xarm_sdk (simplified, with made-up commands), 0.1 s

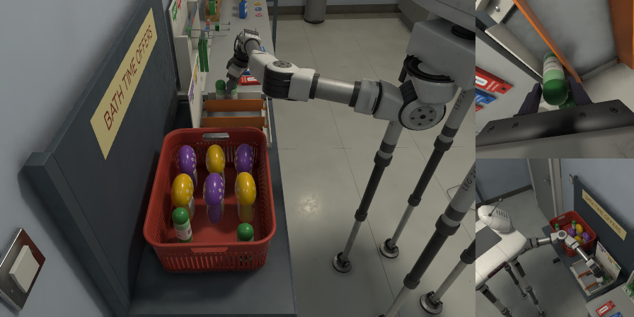R 548 -616 104, 24 -23 -94, 68 73 0, 53. Base. Camera 908 552 839, -22 -70 -68, -95 33 -2
arm.set_servo_cartesian([548.3, -616.5, 103.8, -179.9, 19.6, 137.2])
arm.set_gripper_position(406)
base.move(0.0, 0.0, 0.0)

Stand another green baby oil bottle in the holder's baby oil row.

arm.set_servo_cartesian([548.3, -616.5, 116.8, -179.9, 19.6, 137.2])
base.move(0.1, 0.0, 0.0)
